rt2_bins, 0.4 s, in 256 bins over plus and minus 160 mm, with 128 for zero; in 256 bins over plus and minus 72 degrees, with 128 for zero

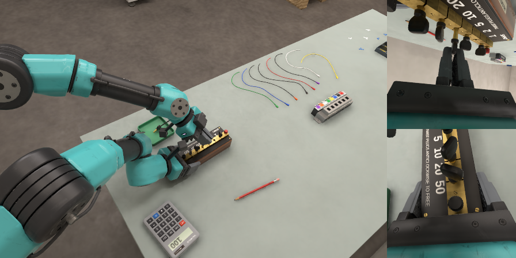R 799 8 26, 89 6 -45, 7 -100 0, 70. L 855 -2 107, 46 -52 -72, 75 66 0, 5. Camera 508 -390 821, 37 49 -79, 84 -54 6

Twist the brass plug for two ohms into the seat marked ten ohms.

0 128 128 128 128 128 128 93 128 128 125 128 128 128 255
